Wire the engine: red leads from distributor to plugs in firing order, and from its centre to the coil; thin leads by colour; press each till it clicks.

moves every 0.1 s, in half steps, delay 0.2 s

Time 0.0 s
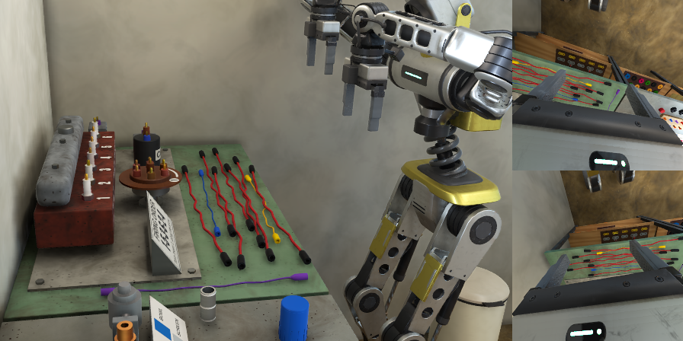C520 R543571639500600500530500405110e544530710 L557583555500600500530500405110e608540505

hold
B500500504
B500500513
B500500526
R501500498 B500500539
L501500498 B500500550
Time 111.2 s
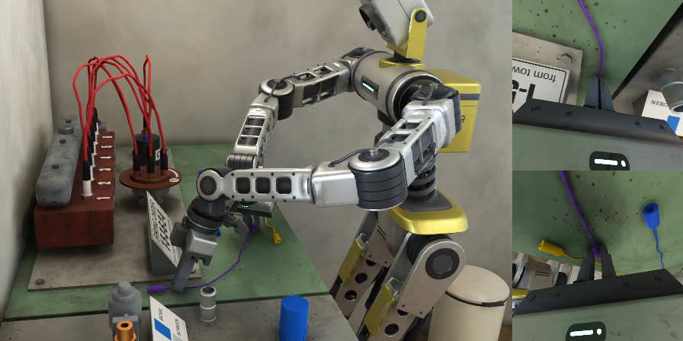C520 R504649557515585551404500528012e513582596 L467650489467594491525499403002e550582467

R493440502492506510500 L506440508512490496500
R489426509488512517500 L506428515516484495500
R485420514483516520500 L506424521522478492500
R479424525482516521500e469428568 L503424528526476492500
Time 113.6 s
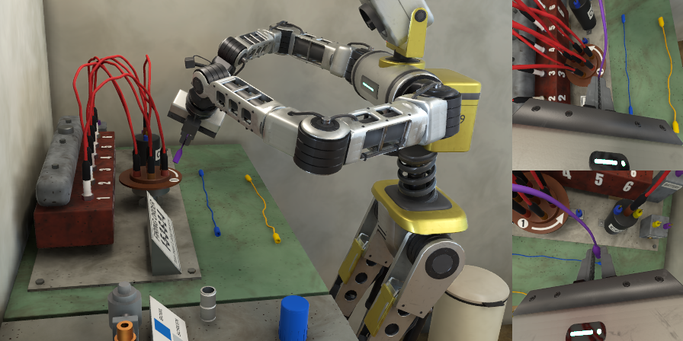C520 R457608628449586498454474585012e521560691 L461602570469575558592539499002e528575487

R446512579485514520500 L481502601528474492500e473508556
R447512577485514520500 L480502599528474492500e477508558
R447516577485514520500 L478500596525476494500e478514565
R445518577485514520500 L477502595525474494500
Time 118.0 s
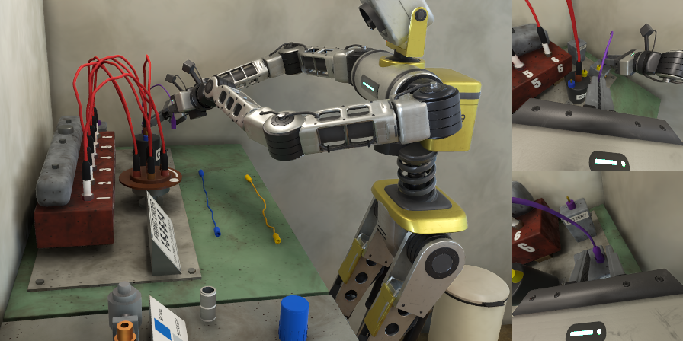C520 R418627679415553496496501600030e530575700 L446602635439541568574500567002e517587537

R534478492499494502500
R549470485497486501500
R559462473497476503500
R564460460496468505500
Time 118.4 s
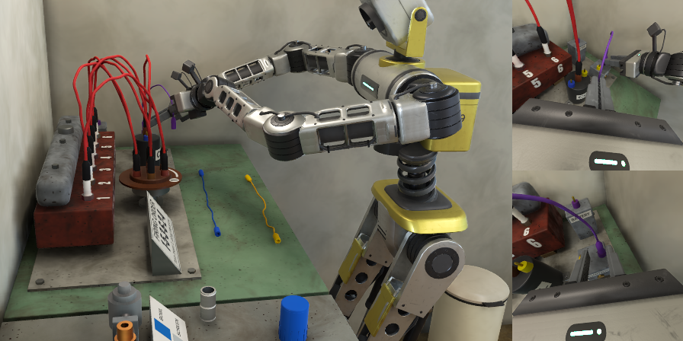C520 R424624678415552493493501600030e535574702 L446602635439541568574500567002e517587537

R563460449494464504500
R561462444495464503500
R558464439495462503500
R555468436494462504500
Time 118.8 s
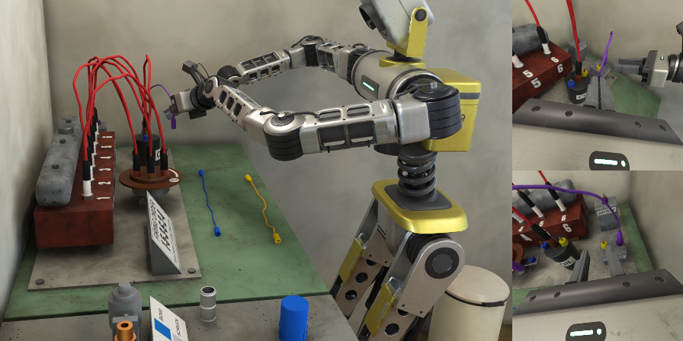C520 R437615669417549472470504595030e547570709 L446602635439541568574500567002e517587537

R550470432492462504500
R544476430494462504500
R535480434494464504500
R526486441494468504500
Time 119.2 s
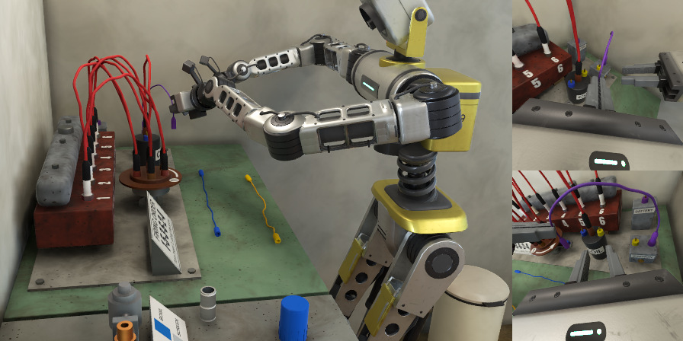C520 R449608655427545448445507583030e554570711 L446602635439541568574500567002e517587537

R518492453497476503500
R510496470497484501500
R503498484497490501500
hold
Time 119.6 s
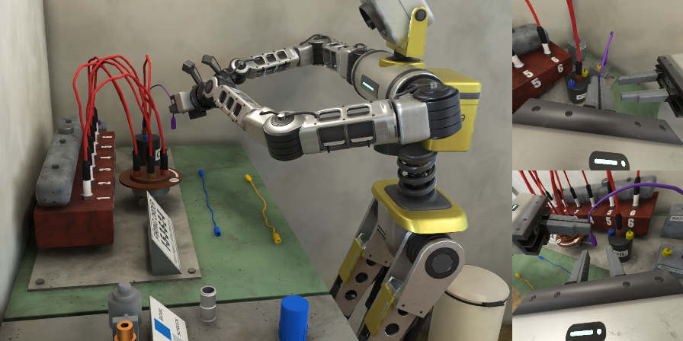C520 R454606644439542433429507570030e553570711 L446602635439541568574500567002e517587537

hold
hold
R494504494499500497500
R486510485499500496500
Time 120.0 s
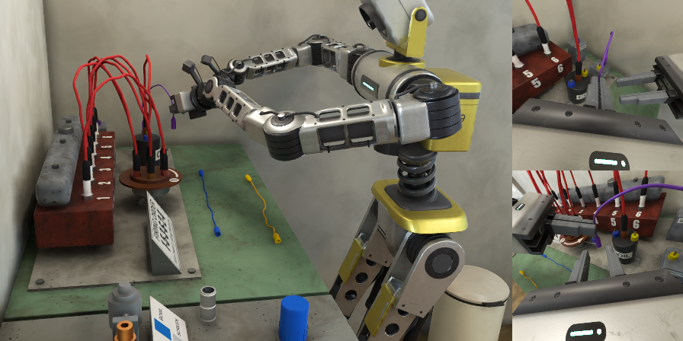C520 R454605643441541431426507567030e552570710 L446602635439541568574500567002e517587537

R479514476499500496500
R475516473499500496500
R475516473
R479514476
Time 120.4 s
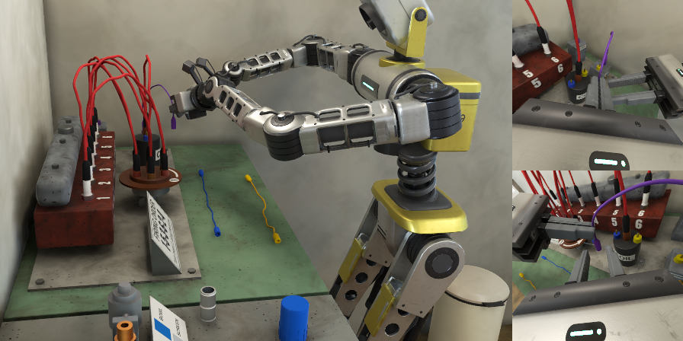C520 R451608639442542430427510567030e547570709 L446602635439541568574500567002e517587537

R484510480e476496490 Le498500499
R489506488e484494492
R495502496
hold
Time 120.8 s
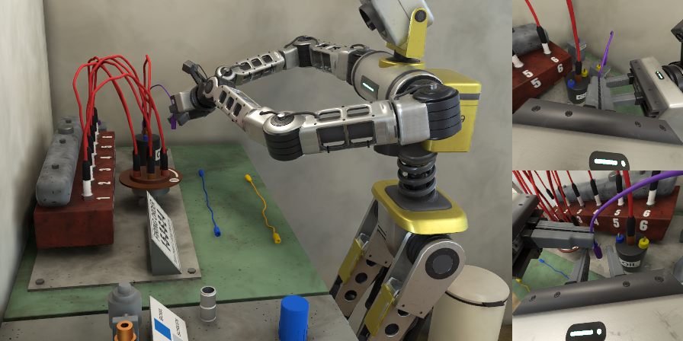C520 R447610634442542430427511567030e541571706 L446602635439541568574500567002e517587537

hold
R501500498
R501500498498500499470
hold
hold
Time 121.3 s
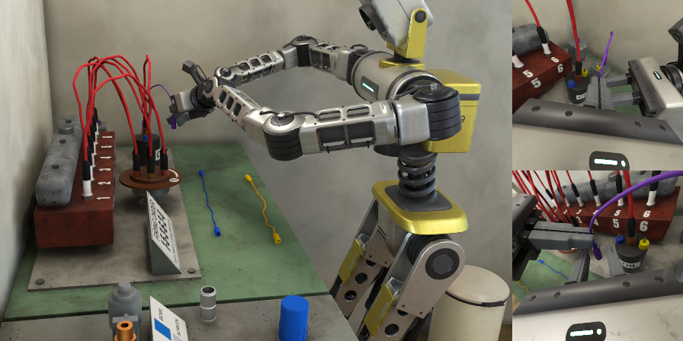C520 R446611634442542430427511567030e540570705 L446602635439541568574500567002e517587537

hold
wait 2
L500500500500500500518
hold
hold
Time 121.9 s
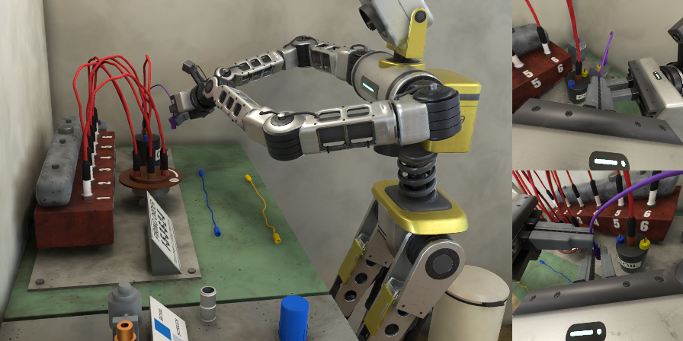C520 R446611634442542430427511567012e540570705 L446602635439541568574500567002e517587537

hold
R498498506502504501500 L503498497
R496494513502508501500 L507494492
R491488527502514501500 L513488485
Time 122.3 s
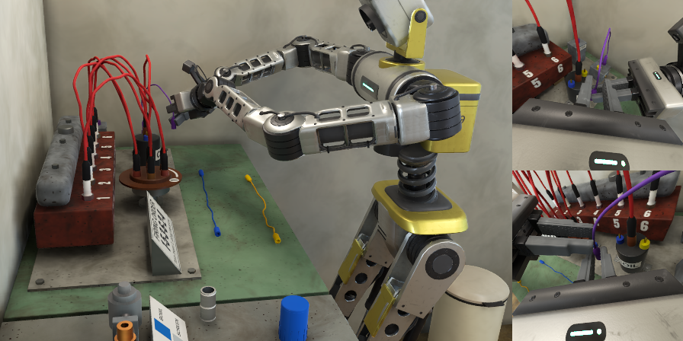C520 R446611634442542430427511567012e540570705 L446602635439541568574500567020e517587537

R484482541503522499500 L520482484502502501500
R478474554503530499500 L523480489
R471470562504534499500 L520480498500502500500
R463468566505536497500 L517480506
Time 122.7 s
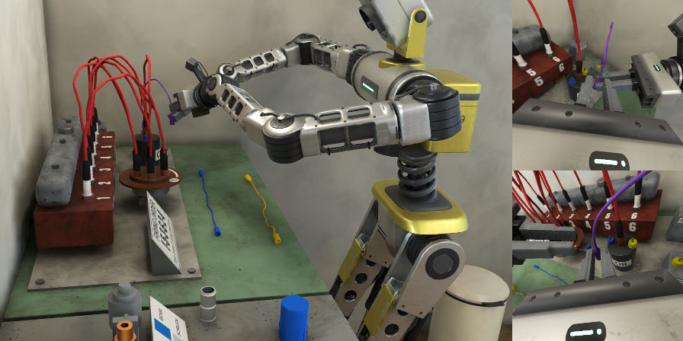C520 R444608639435543437434510575012e542568707 L449599633439541568575500566020e517587533

R454466567503538497500 L512484508498498499500
R445468564503538499500e484492492 L508492507
R435472561504538499500e469496485 L505496504
R426478558504538499500
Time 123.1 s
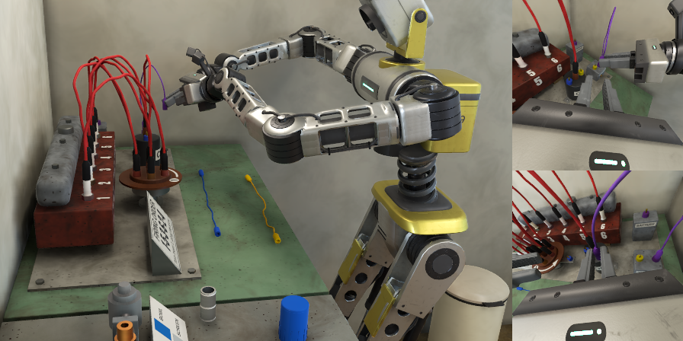C520 R437601653422545458456508590012e544563707 L453595633439541568575500566020e516586532

R417484548504536499500 L500500500
R411496538504534499500
R407508526504530499500
R406522515504528499500
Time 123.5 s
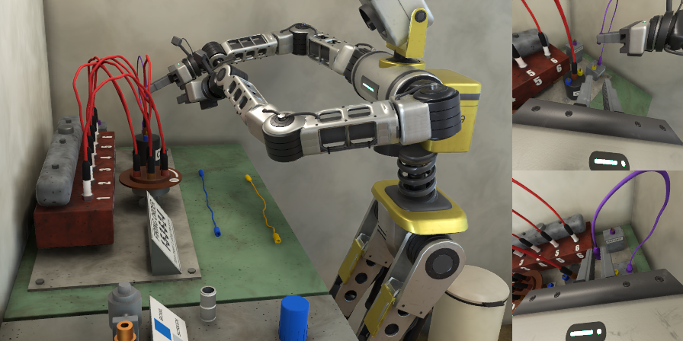C520 R421596665414547482482505598012e534561702 L453594634439541568574500567020e516586532

R408532505504524501500e417508420
R413542496504520501500
R420546492504516499500
R435542491503512499500
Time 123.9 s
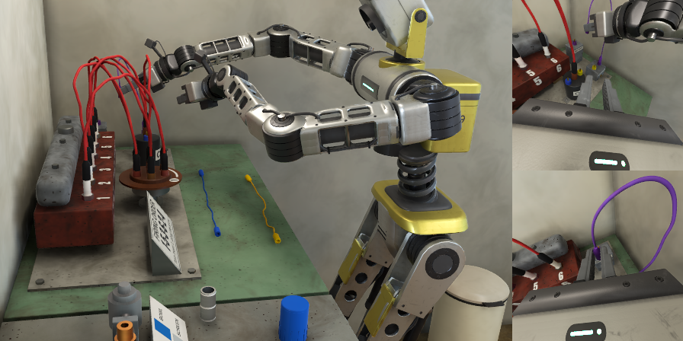C520 R401600669412548501503502600012e517561687 L453594634439541568574500567020e516586532

R454530491502508501500
R475518494
R491508497500502500500
hold
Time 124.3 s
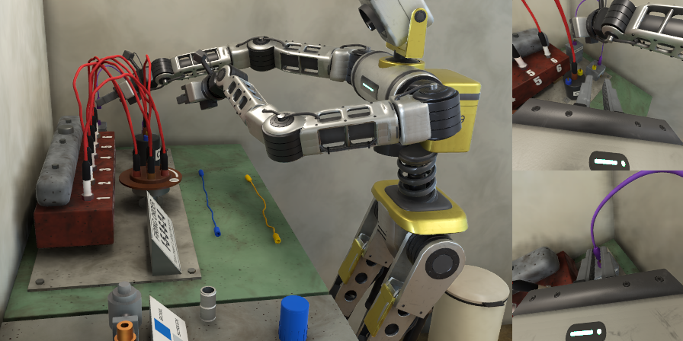C520 R386608667413548511512500599012e505568669 L453595634439541568574500567020e516586532

hold
hold
R500510500
R500520500499500497500
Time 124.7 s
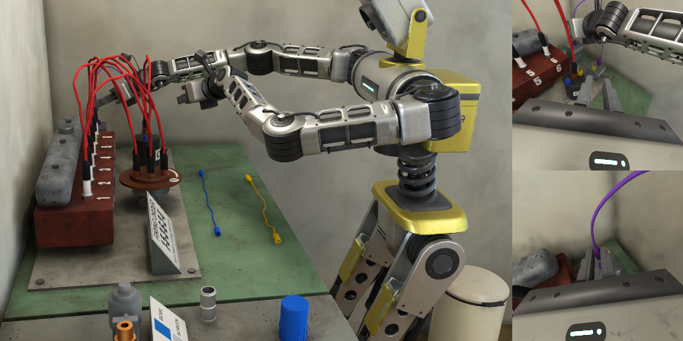C520 R385609667413548512513500599012e504569666 L453594634439541568575500567020e516586532

R500526500
R500530500
R501534498
R501536498
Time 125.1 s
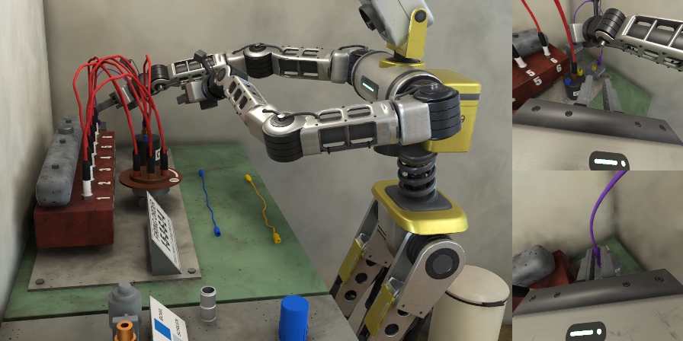C520 R385614667413549511513501599012e503571665 L453595634439541568575500567020e516586532

R500542500
R500534500
R500534500
hold
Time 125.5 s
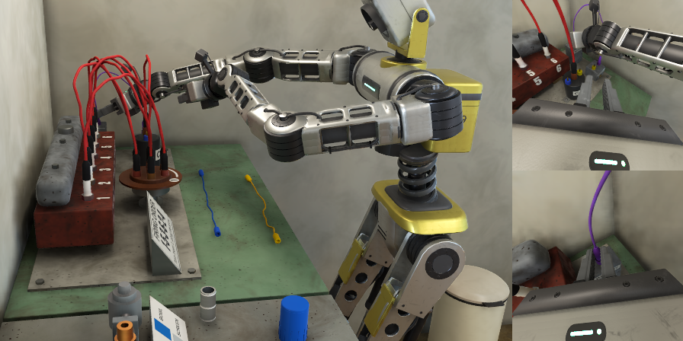C520 R385617667412547511513501599012e503575664 L454594633439541568575500567020e516586532

hold
R500526500
R500516500
R500506500
R500498500
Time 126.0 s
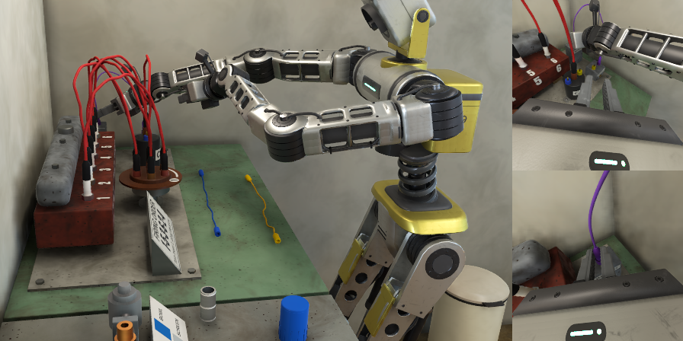C520 R385617667412546511513501599012e503575664 L454594633439541568575500567020e516586532

R500496500
hold
hold
R500496500500500500510
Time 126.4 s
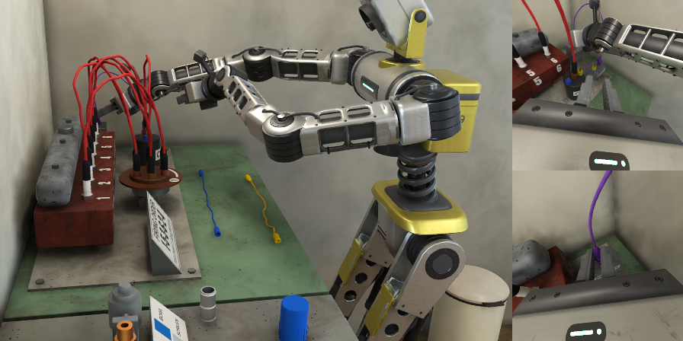C520 R385617667413549511513500599012e503574665 L453595634439541568575500567020e516586532

R500496500500500500508
hold
hold
R505498497 L501502498498500499500
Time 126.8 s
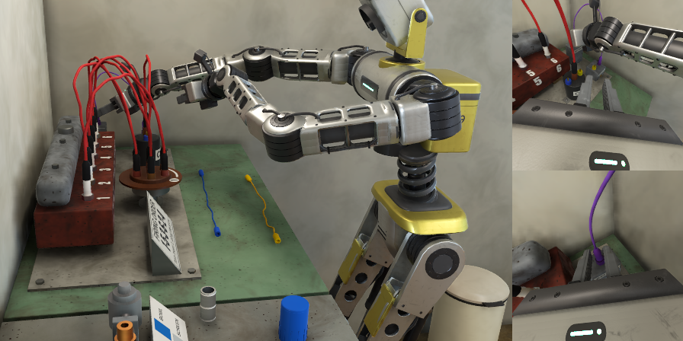C520 R385616667413549511513501599020e503573665 L453594634439541568575500567020e516586532

R514492496 L504504493495502496500
R526478498 L511508485489504494500
R541460497e527450558 L518512477484504492500
R551446492503498499500 L525516468480506491500
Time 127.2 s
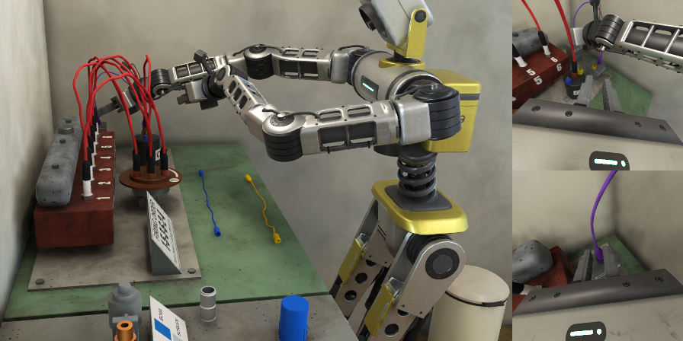C520 R387615666413549511513501599020e504572667 L454595633440543568575501566020e516585532

R556444491506494496500 L529518463478508489500
R554454489510488489500 L530520460477508488500
R555470487516484484500 L533520458477508488500
R556482485521480482500 L534520454477506488500
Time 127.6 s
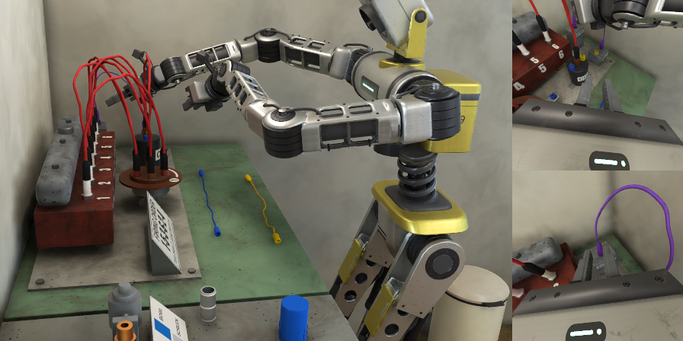C520 R397605665414549511511498599020e511561680 L459598626446556563578505562020e516582527

R556490485522476480500 L535522453477506488500
R556496483522476480500 L537522451477508488500
R558500484523476480500 L538522449477508488500
R559502482523476480500 L539522448477508488500
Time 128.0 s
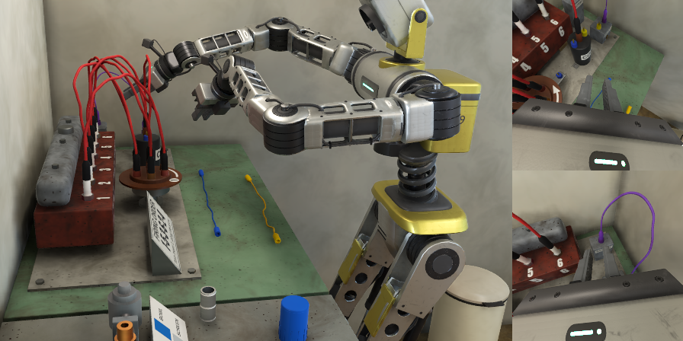C520 R409600662419559506496484599020e518555687 L466603617455571554582508557020e515578520

R561506482522478480500 L541524446477508488500
R561510482522478480500 L542526444477508488500
R561512480523476480500 L542526444477508488500
R561514480523476480500 L541524446477508488500
